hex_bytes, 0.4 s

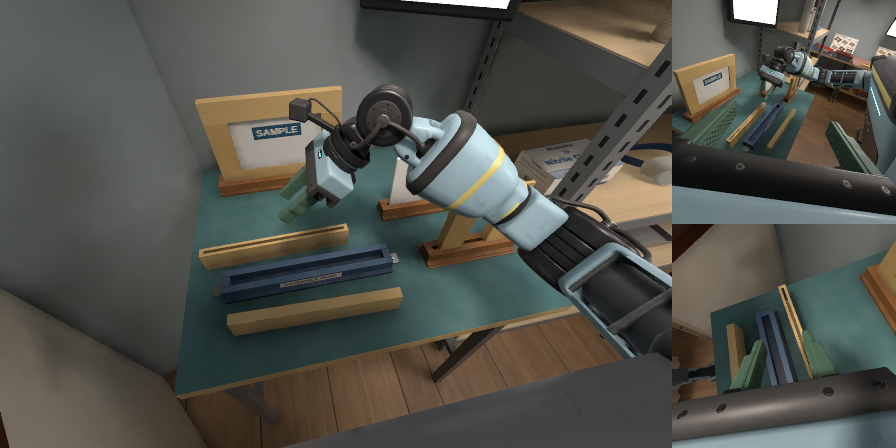R -80 341 339, -70 71 -8, -10 1 99, 45. L -344 119 90, 82 25 51, 52 1 -85, 110. Base. Head -12 49. Camera 512, 0 76 65, 100 0 0

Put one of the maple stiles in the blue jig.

648910B3B8C8637704979800800800800800800000800800800800800
